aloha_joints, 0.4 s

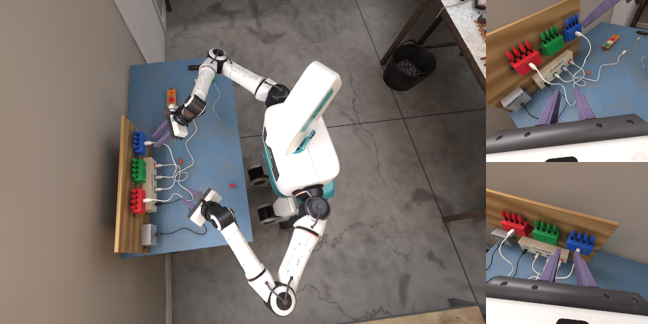R joints 98 49 -75 116 -120 83 61, 581 -184 1022, 77 6 -64, 8 -100 0, 34. L joints 95 54 -81 122 -100 54 27, 498 63 962, 50 -56 -66, -74 -67 0, 34. Torso joints 237. Base. Camera 317 332 1949, -6 -34 -94, -97 22 -2
[1.660, 0.935, -1.418, 2.137, -1.752, 0.948, 0.467, 0.26, 1.710, 0.850, -1.304, 2.018, -2.098, 1.444, 1.071, 0.26, 0.237, 0.000, 0.000, 0.000]

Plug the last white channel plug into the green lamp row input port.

[1.680, 0.766, -1.402, 2.054, -1.725, 0.964, 0.456, 0.26, 1.675, 1.168, -1.245, 2.065, -1.933, 1.283, 0.774, 0.26, 0.239, 0.000, 0.000, 0.000]
